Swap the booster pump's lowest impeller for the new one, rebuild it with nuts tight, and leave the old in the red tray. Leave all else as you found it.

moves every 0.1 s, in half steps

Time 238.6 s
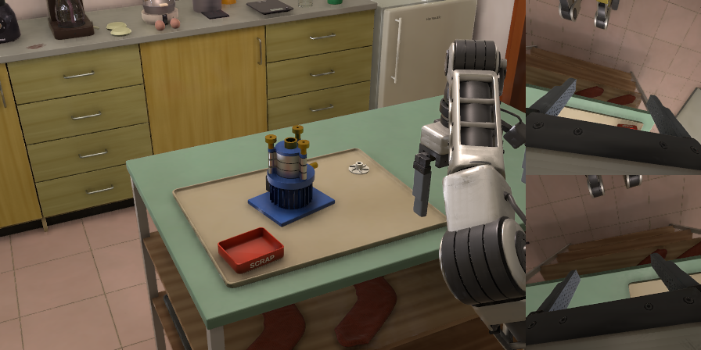C529 R629644500500600500410500457110e697603479 L568626450500600500410500457110e559605387

hold
R500498500 L500496500
R500490500e500490500 L500490500e500490500
R500478500e500476500 L500480500e498478499
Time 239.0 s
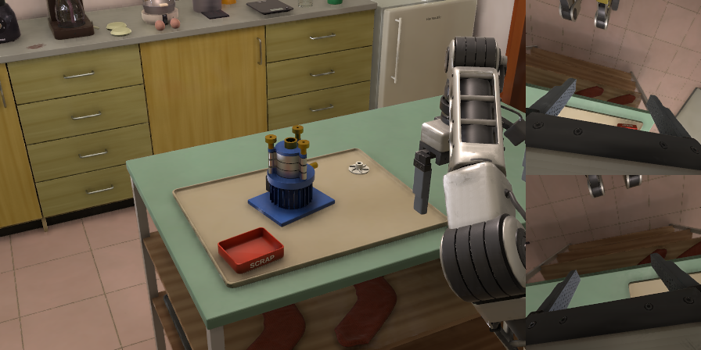C529 R629643500500600500410500457110e697603479 L568625450500600500410500457110e559605387

R500468500e500466500 L500468500e498466499
R500460500e500460500 L500458500e500460500
R500452500e498458499 L500450500e504456502
R500448500e496458498 L500450500e505456503
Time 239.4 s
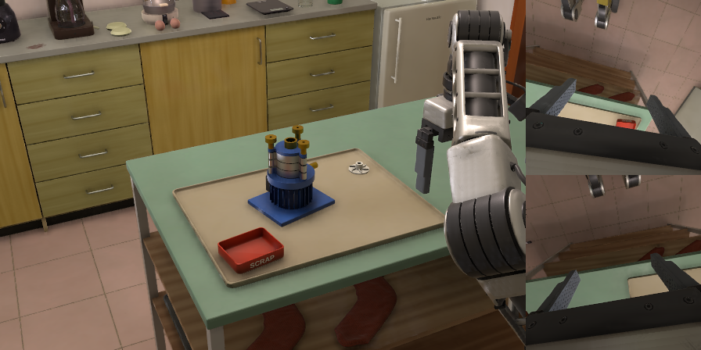C529 R629633500500600500410500457110e697595479 L568615450500600500410500457110e559596387

R500454500e498460499 L500456500e502458501
R500458500e500460500 L500458500e500458500
R500460500e500458500 L500458500e500458500
R500458500e500458500 L500458500e500458500
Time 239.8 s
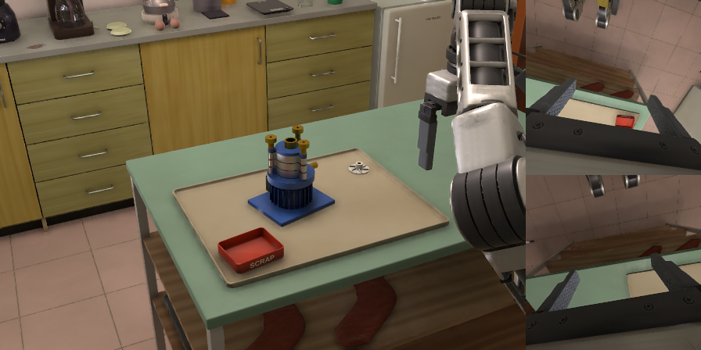C529 R629624500500600500410500457110e696586479 L568606450500600500410500457110e560587388

R500460500e500458500 L500460500e498458499
R500460500e500458500 L500460500e500458500
R500460500e502460501 L500460500e498460499
R500458500e500460500 L500458500e500458500
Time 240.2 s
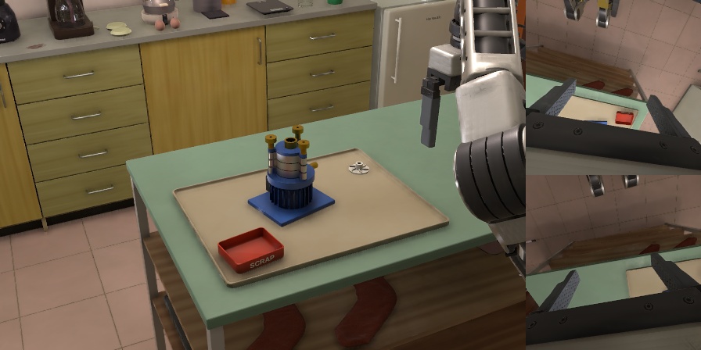C529 R629615500500600500410500457110e696577479 L568598450500600500410500457110e559578388

R500460500e500460500 L500460500e498460499
R500460500e500460500 L500460500e500460500
R500460500e500460500 L500460500e500460500
R500460500e500460500 L500460500e500458500
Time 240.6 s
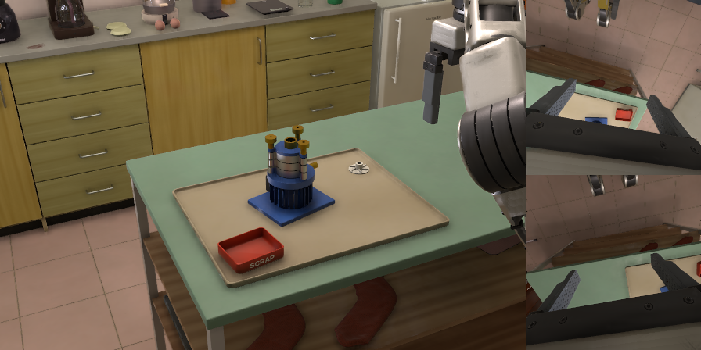C529 R629607500500600500410500457110e696568479 L568589450500600500410500457110e559570388

R500460500e500458500 L500460500e500458500
R500460500e500458500 L500460500e498458499
R500458500e500458500 L500458500e500458500
R500458500e500458500 L500458500e500458500
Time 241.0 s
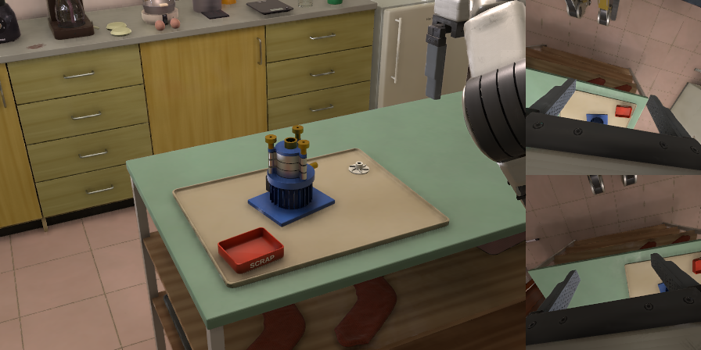C529 R629597500500600500410500457110e696559479 L568579450500600500410500457110e559561387

R500460500e500458500 L500460500e498458499
R500466500e502458501 L500466500e496460498
R500476500e504466502 L500476500e495468497
R500488500e502480501 L500488500e496482498
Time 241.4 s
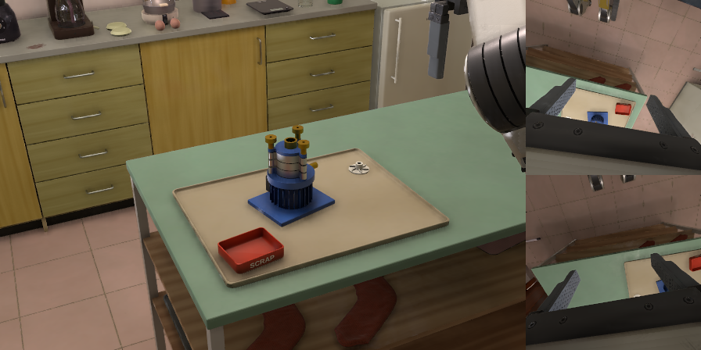C529 R629590500500600500410500457110e697550479 L568572450500600500410500457110e559552387

Re500496500
hold
hold
hold
hold
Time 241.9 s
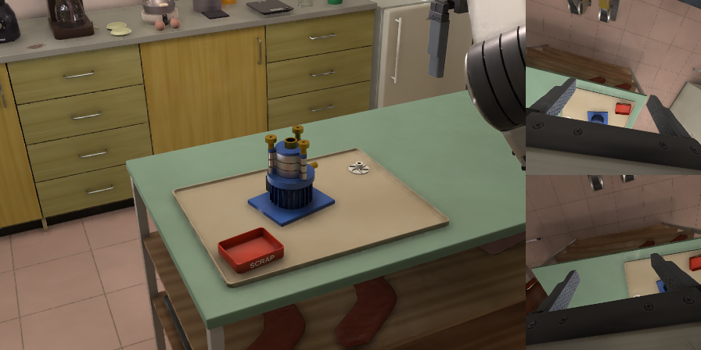C529 R629590500500600500410500457110e697550479 L568572450500600500410500457110e559552387

B502500503
B507500511
B514500522
R496500503 B522501534
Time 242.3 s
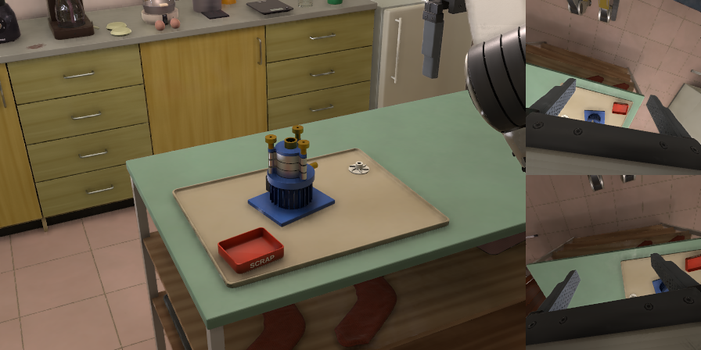C529 R624590502500600500412500453110e693550483 L565572449500600500412500453110e558552386

B529501546
L496500500 B536502556
B541502564
R498500499 B545503570
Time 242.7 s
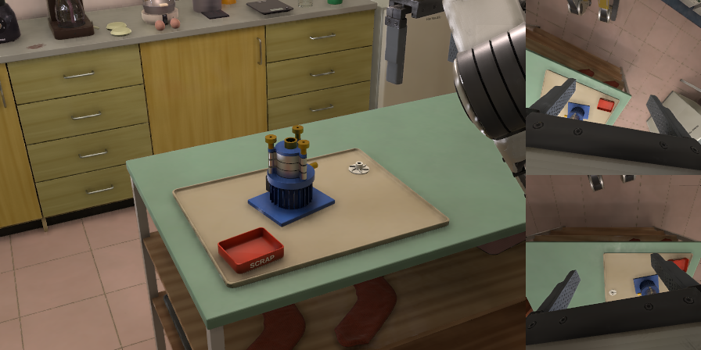C529 R599590509500600500421500439110e673550500 L550572446500600500421500439110e555552383

B547503575
R498500499 B549504578
R498500499 B550504579
B549504577
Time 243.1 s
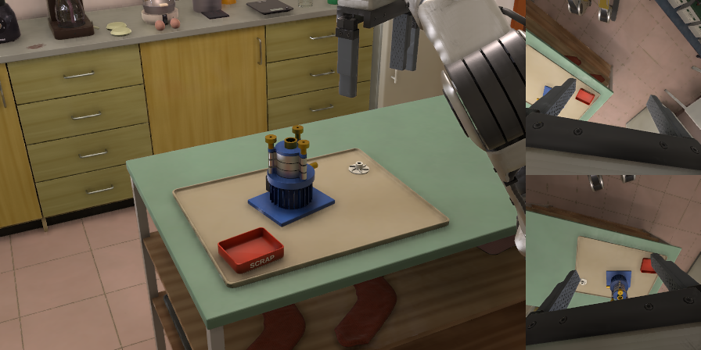C529 R569590510500600500435500424110e639550518 L534572439500600500435500424110e551552378

B547503574
L501500498 B544503570
B540502564
B535502556
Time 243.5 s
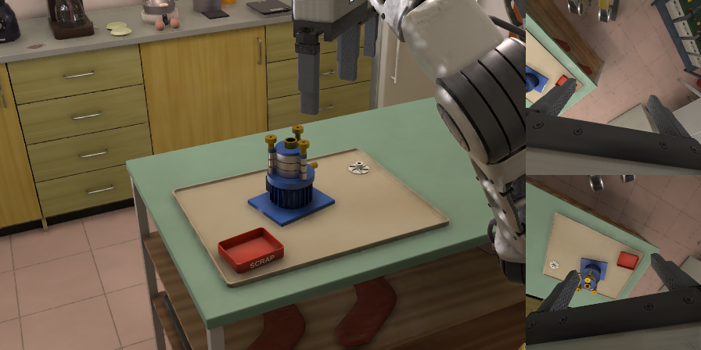C529 R535590505500600500454500411110e605550528 L518572427500600500454500411110e549552372

B529501546
B522501535
B515500523
L504498502 B507500511
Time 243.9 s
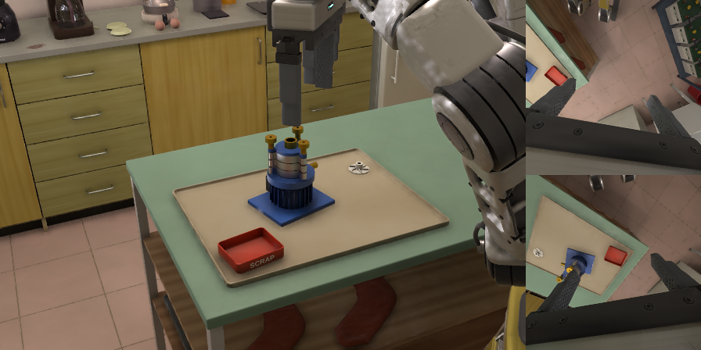C529 R522590500500600500463500407110e587550530 L512572422500600500463500407110e548552369

R504498502
hold
hold
hold
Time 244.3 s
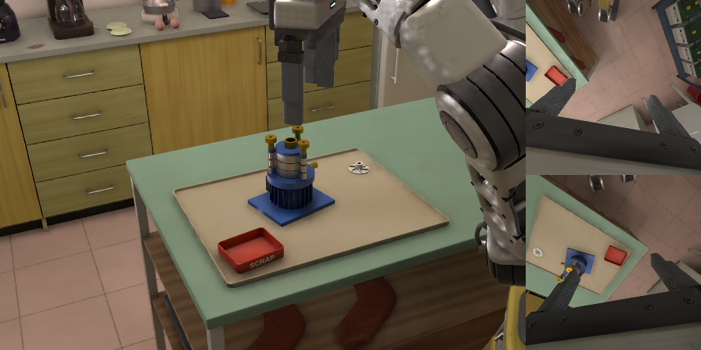C529 R523590500500600500463500407110e587550531 L513572422500600500463500407110e548552369

R497512519500510500500
R494522540500520500500
R490536563500528500500
R488546580500534500500
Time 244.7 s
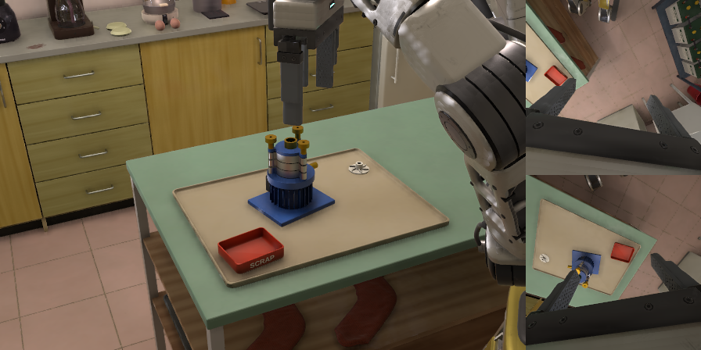C529 R521596510500600500449500414110e587551535 L512572422500600500463500407110e548552369

R486552588500536500500e502528554
R487552591500538500500e501532553
R485552590500538500500e499538552
R485552590500538500500e496540548
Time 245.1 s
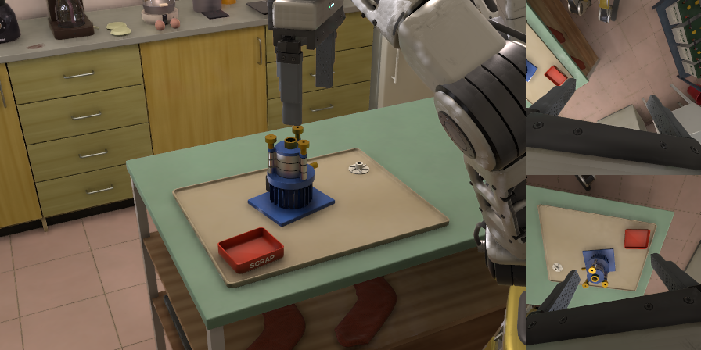C529 R518607529500600500427500432110e587558546 L512572422500600500463500407110e548552369

R485552590500536500500e496544548
R487552591502536501500e497544544
R488552589502536501500e493548542
R486550588500538500500
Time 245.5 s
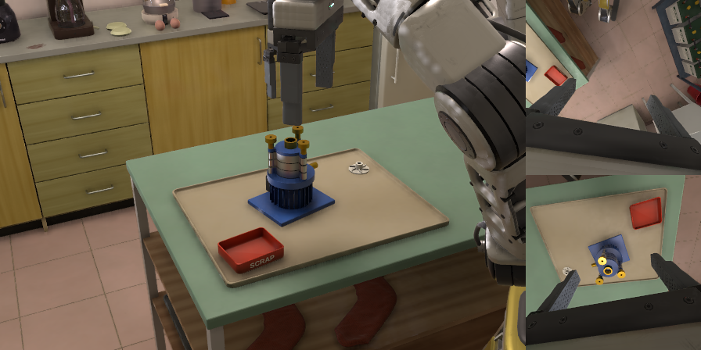C529 R515617546500600500413500451110e586568556 L512572422500600500463500407110e548552369

R486550588500538500500e489544528
R487550586502536501500e488544526
R489542569502530501500
R491528550500524500500
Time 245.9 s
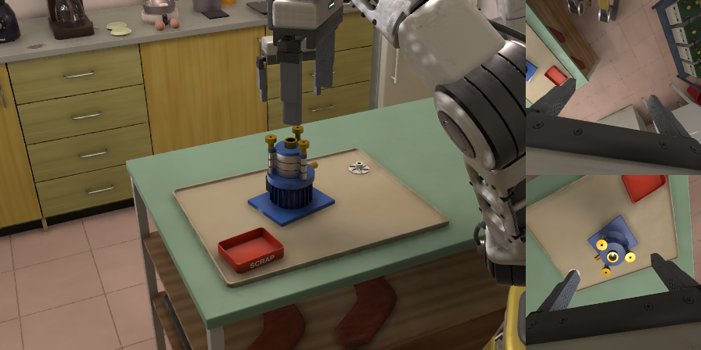C529 R512627564500600500403500476110e584577561 L512572422500600500463500407110e548552370

R495514525
hold
R500498500502500501500
hold
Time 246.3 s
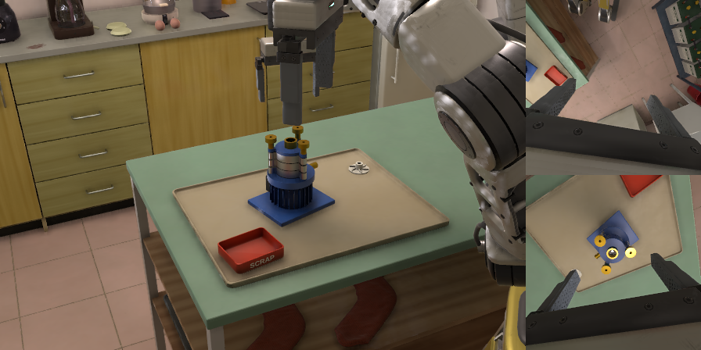C529 R511629567500600500402500481110e583578561 L512572422500600500463500407110e548552370

hold
R513504493500510500500
R528510486500520500500e529502518
R534532484500530500500e535514528
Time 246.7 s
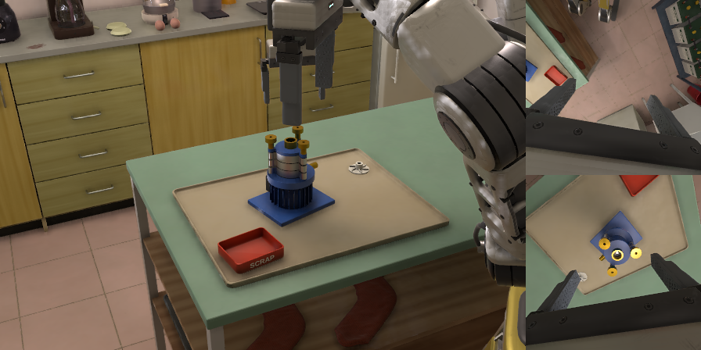C529 R515631565500600500400500491110e586578563 L512572422500600500463500407110e548552370

R531558485500536500460e532522529
R522576489498540499460e520534527
R512576495498538499460e509538521
R504562497500532500468
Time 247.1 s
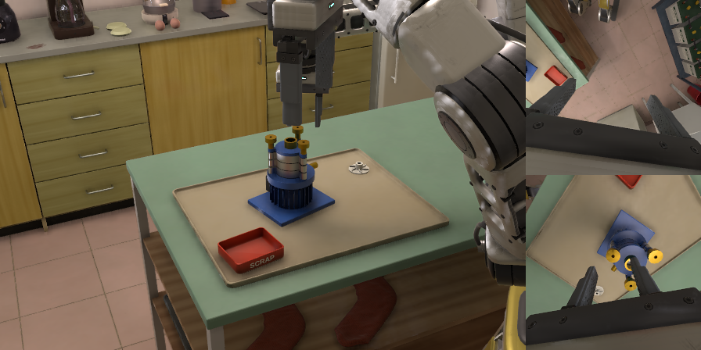C529 R519644564500600500401500516051e591584568 L512572422500600500463500407110e548552369

R501544498500526500500
R500522500500514500500
hold
hold
hold
